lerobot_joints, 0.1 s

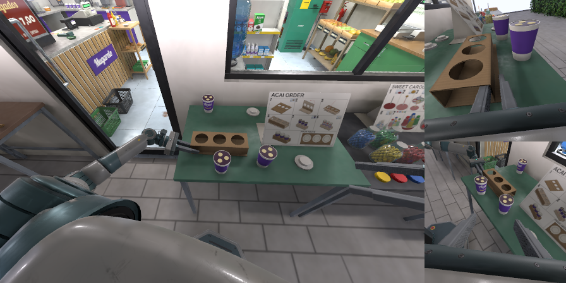R joints 99 92 -102 128 -56 47 -49, 449 -305 285, 27 74 -62, 94 -34 0, 90. L joints 5 48 -16 93 -65 59 -81, 533 277 27, 29 -88 -38, -95 -33 2, 18. Torso joints 771. Base. Head 21 50. Camera 125 27 671, 59 23 -77, 36 -93 0
{"right_j1.pos": 99.0, "right_j2.pos": 91.9, "right_j3.pos": -102.3, "right_j4.pos": 128.3, "right_j5.pos": -55.8, "right_j6.pos": 47.3, "right_j7.pos": -48.9, "right_grip.pos": 70, "left_j1.pos": 4.5, "left_j2.pos": 48.5, "left_j3.pos": -15.8, "left_j4.pos": 93.2, "left_j5.pos": -65.1, "left_j6.pos": 59.0, "left_j7.pos": -81.4, "left_grip.pos": 14, "t1.pos": 770.8, "forward.pos": 0.0, "left.pos": 0.0, "turn_left.pos": 0.0, "pan.pos": 21.1, "tilt.pos": 50.3}

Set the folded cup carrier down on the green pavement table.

{"right_j1.pos": 98.9, "right_j2.pos": 91.9, "right_j3.pos": -102.3, "right_j4.pos": 128.3, "right_j5.pos": -55.8, "right_j6.pos": 47.2, "right_j7.pos": -49.0, "right_grip.pos": 70, "left_j1.pos": 4.2, "left_j2.pos": 48.6, "left_j3.pos": -15.3, "left_j4.pos": 93.0, "left_j5.pos": -64.5, "left_j6.pos": 59.3, "left_j7.pos": -82.1, "left_grip.pos": 14, "t1.pos": 770.8, "forward.pos": 0.0, "left.pos": 0.0, "turn_left.pos": 0.0, "pan.pos": 21.1, "tilt.pos": 50.3}
